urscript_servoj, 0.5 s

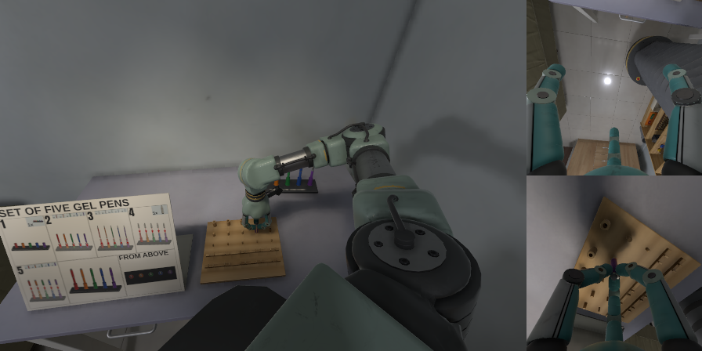R joints 68 65 -92 116 98 -88 -61, 395 -338 61, 0 0 -100, -77 64 0, 7, tips 0 -12 146, 10 5 146, -10 6 146. L joints 111 58 -82 126 -113 130 -66, 359 269 369, 0 1 -100, 0 -100 -1, 142, tips 0 82 147, 71 -41 147, -71 -41 147. Torso joints 376. Base. Head -45 42. Camera 84 -59 667, 52 -52 -67, -71 -71 0
servoj([1.1917, 1.1319, -1.6057, 2.0184, 1.7028, -1.5436, -1.0660]) # right
rq_move(243) # right
set_thumb([0.000, -0.012, 0.146]) # right
set_index([0.010, 0.005, 0.146]) # right
set_middle([-0.010, 0.006, 0.146]) # right
servoj([1.9336, 1.0183, -1.4392, 2.1970, -1.9805, 2.2753, -1.1594]) # left
rq_move(0) # left
set_thumb([0.000, 0.082, 0.147]) # left
set_index([0.071, -0.041, 0.147]) # left
set_middle([-0.071, -0.041, 0.147]) # left
set_torso([0.376])
set_base([0.000, 0.000, 0.0000])
set_head([-0.7828, 0.7342])

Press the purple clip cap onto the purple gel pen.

servoj([1.3126, 1.2425, -1.5881, 2.0242, 1.8622, -1.6317, -0.7687]) # right
rq_move(255) # right
set_thumb([0.000, -0.002, 0.140]) # right
set_index([-0.001, -0.001, 0.139]) # right
set_middle([0.002, -0.002, 0.139]) # right
servoj([1.9337, 1.0180, -1.4389, 2.1975, -1.9803, 2.2755, -1.1585]) # left
